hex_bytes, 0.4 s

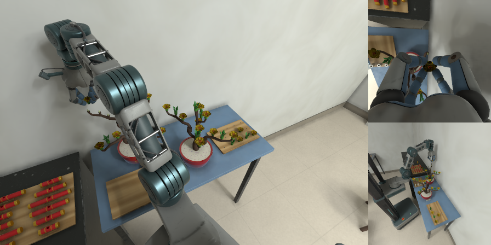R -394 433 590, -16 98 14, 28 -8 96, 26, tips 0 -22 156, 23 0 156, 0 23 156, -22 0 156. Base. Head -45 44. Camera 790, 0 69 72, 100 0 0

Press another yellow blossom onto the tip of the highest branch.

87C7CA86D851765827EDB8008008007F57FA7F380D7F17F58037F37FF800800800800800
